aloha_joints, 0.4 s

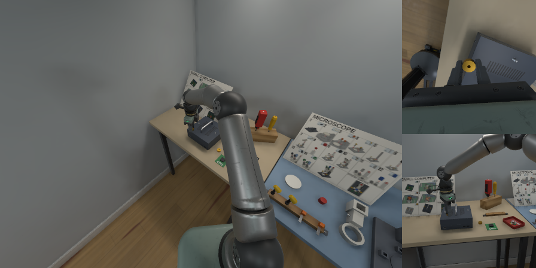R joints -3 52 18 70 -16 60 -45, 668 149 116, 0 0 -100, 92 -38 0, 25. Torso joints 588. Head -5 46. Camera 13 143 740, 69 -6 -72, -8 -100 0
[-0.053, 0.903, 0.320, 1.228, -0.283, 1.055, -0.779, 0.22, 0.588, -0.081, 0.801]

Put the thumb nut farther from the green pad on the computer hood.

[0.037, 0.996, 0.485, 1.018, -0.428, 1.217, -1.577, 0.00, 0.588, -0.082, 0.801]
